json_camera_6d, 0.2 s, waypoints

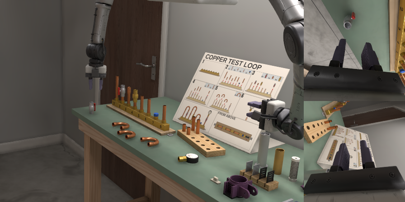R 338 28 1310, -57 -23 79, 4 -97 -25, 27. L -272 -70 1914, -5 96 26, 100 4 5, 36. Base. Camera 586, 5 -96 -26
{"right": {"position": [0.338, 0.028, 1.310], "rotation": [-0.820, 0.110, -0.561, 0.044, -0.966, -0.255], "gripper": 0.027}, "left": {"position": [-0.272, -0.070, 1.914], "rotation": [-0.036, -0.261, 0.965, 0.998, 0.037, 0.047], "gripper": 0.036}, "base": [0.000, 0.000, 0.000]}

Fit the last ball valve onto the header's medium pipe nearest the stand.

{"right": {"position": [0.338, 0.028, 1.310], "rotation": [-0.821, 0.110, -0.561, 0.044, -0.966, -0.255], "gripper": 0.026}, "left": {"position": [-0.282, -0.055, 1.924], "rotation": [0.249, -0.240, 0.938, 0.967, 0.110, -0.229], "gripper": 0.036}, "base": [0.000, 0.000, 0.000]}
